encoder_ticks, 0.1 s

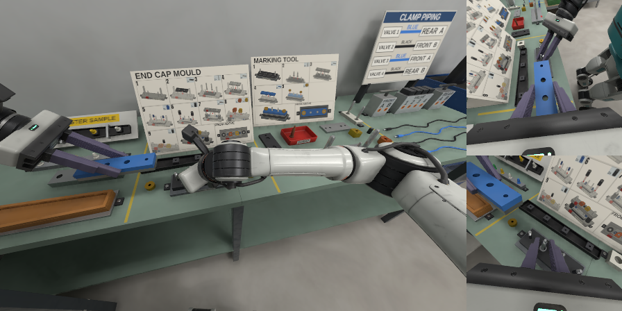R joints 77 12 -86 110 -138 68 56, 460 144 52, 49 51 -71, 72 -69 0, 25. L joints 67 88 -60 104 -50 75 -63, 416 313 132, 17 -68 -71, -97 -24 0, 46. Torso joints 336. Base. Head 2 44. Camera 152 3 429, 72 2 -70, 4 -100 0
2923,2186,1070,3299,481,2820,2686,25,2806,3050,1371,3230,1483,2901,1327,46,336,0,0,2048,2071,2549

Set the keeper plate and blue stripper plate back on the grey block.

2931,2186,1078,3301,492,2827,2684,25,2807,3052,1372,3231,1486,2901,1326,36,336,0,0,2048,2070,2549
